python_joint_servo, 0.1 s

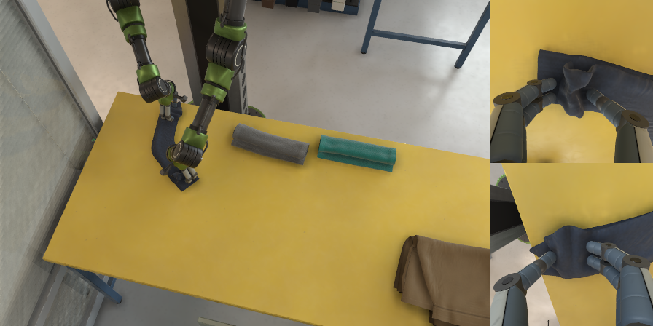R joints -33 -12 82 23 -103 35, 237 -72 820, 0 0 -100, 100 -5 0, 42, tips 0 -30 146, 12 29 146, -12 29 147. L joints -14 21 42 38 -80 60, 487 54 819, -1 0 -100, -52 -86 0, 42, tips 0 30 146, 12 -29 146, -12 -29 146. Torso joints 828. Base. Camera 1177 500 2328, -45 -14 -88, -23 97 -3
right.servo_j([-0.572, -0.207, 1.430, 0.393, -1.799, 0.603])
right.gripper.move(0.042)
right.move_thumb(0.000, -0.030, 0.146)
right.move_index(0.012, 0.029, 0.146)
right.move_middle(-0.012, 0.029, 0.147)
left.servo_j([-0.236, 0.365, 0.729, 0.671, -1.395, 1.039])
left.gripper.move(0.042)
left.move_thumb(0.000, 0.030, 0.146)
left.move_index(0.012, -0.029, 0.146)
left.move_middle(-0.012, -0.029, 0.146)
torso.move(0.828)
base.move(0.000, 0.000, 0.000)

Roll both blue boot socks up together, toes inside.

right.servo_j([-0.571, -0.204, 1.424, 0.393, -1.799, 0.599])
right.gripper.move(0.043)
right.move_thumb(0.000, -0.031, 0.146)
right.move_middle(-0.012, 0.028, 0.147)
left.servo_j([-0.236, 0.362, 0.737, 0.670, -1.400, 1.042])
left.gripper.move(0.035)
left.move_thumb(0.000, 0.024, 0.146)
left.move_index(0.012, -0.023, 0.146)
left.move_middle(-0.012, -0.023, 0.146)
